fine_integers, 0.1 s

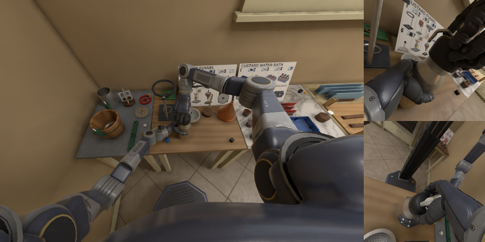R 474 -118 213, 0 0 -100, -91 41 1, 64, tips 15 5 124, 21 84 126, 4 84 126, -12 80 122, -27 80 109. L 471 -131 94, -28 -89 -35, -95 30 0, 65, tips 16 -7 124, 21 -85 125, 5 -88 125, -12 -90 122, -27 -90 109. Base. Head -13 57. Camera 102 -16 767, 53 -12 -84, -22 -98 0
47376,-11780,21321,17012,-26394,-97,6442,1492,459,12423,2085,8417,12562,373,8384,12576,-1206,8036,12183,-2720,8046,10917,47092,-13062,9372,11903,-16291,8327,6457,1552,-696,12388,2095,-8538,12494,465,-8768,12518,-1237,-9016,12158,-2714,-8973,10898,0,0,0,-2214,9911

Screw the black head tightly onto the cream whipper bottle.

47527,-11834,21052,16971,-26430,-28,4708,1899,5524,11075,2038,6314,12209,425,7435,12318,-1207,8286,12178,-2703,8500,10884,47098,-13045,9350,11910,-16235,8281,4987,1671,-6083,10837,2005,-5755,12152,495,-7261,12225,-1179,-8096,12148,-2574,-8550,11007,-10,8,1,-2209,9885
